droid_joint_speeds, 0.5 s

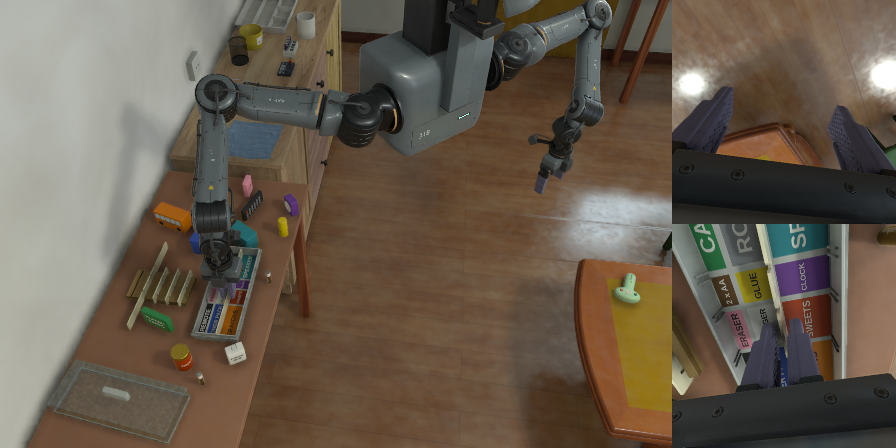R joints 69 131 -101 107 -60 5 107, 58 -667 703, 0 0 -100, 64 76 0, 13. L joints 64 97 -106 136 -56 -27 129, 187 398 626, 0 0 -100, -14 99 0, 94. Torso joints 460. Base. Camera 993 -909 1974, -57 35 -74, 55 84 -2

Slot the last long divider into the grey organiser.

[-0.16, 0.17, 0.40, 0.01, -0.25, 0.23, -0.06, 0.76, 0.00, 0.00, 0.00, 0.00, 0.00, 0.00, 0.00, 0.00, 0.000, 0.000, 0.000, 0.000]
